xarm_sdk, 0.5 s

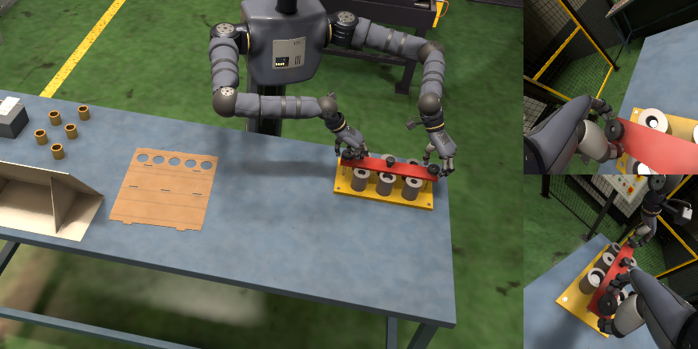R 508 106 119, 0 -1 -100, 39 92 -1, 50, tips 15 14 124, 24 79 126, 7 79 125, -10 41 65, -22 39 59. L 636 365 122, 1 0 -100, -93 -36 -1, 50, tips 15 -14 125, 24 -79 126, 7 -79 125, -10 -40 66, -22 -39 59. Base. Camera 1678 -592 1371, -66 22 -72, 27 96 5
right.set_servo_cartesian([507.9, 105.9, 118.7, -179.4, 0.5, 157.3])
right.set_gripper_position(447)
right.move_thumb(14.8, 13.9, 124.4)
right.move_index(24.1, 79.3, 125.6)
right.move_middle(6.5, 79.4, 125.5)
right.move_ring(-10.3, 40.8, 65.0)
right.move_little(-21.6, 39.1, 59.3)
left.set_servo_cartesian([636.1, 365.0, 121.9, -179.7, -0.1, -68.9])
left.set_gripper_position(447)
left.move_thumb(15.2, -13.9, 124.6)
left.move_index(23.9, -79.3, 125.5)
left.move_middle(6.5, -79.3, 124.9)
left.move_ring(-9.7, -40.1, 65.7)
left.move_little(-21.6, -39.3, 59.1)
base.move(0.0, 0.0, 0.0)

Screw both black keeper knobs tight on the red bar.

right.set_servo_cartesian([508.5, 106.0, 118.3, -179.6, -0.3, 208.3])
right.set_gripper_position(448)
right.move_thumb(14.7, 14.2, 124.4)
right.move_index(24.3, 79.7, 125.5)
right.move_middle(5.7, 79.6, 125.5)
right.move_ring(-10.3, 39.8, 66.0)
right.move_little(-21.5, 39.1, 59.6)
left.set_servo_cartesian([636.4, 366.2, 121.1, -180.2, -0.1, -17.2])
left.set_gripper_position(449)
left.move_thumb(15.0, -14.0, 124.7)
left.move_index(23.9, -79.8, 125.6)
left.move_middle(5.7, -79.4, 124.9)
left.move_ring(-9.6, -40.4, 66.3)
left.move_little(-21.2, -39.2, 59.4)
base.move(0.1, 0.0, 0.0)
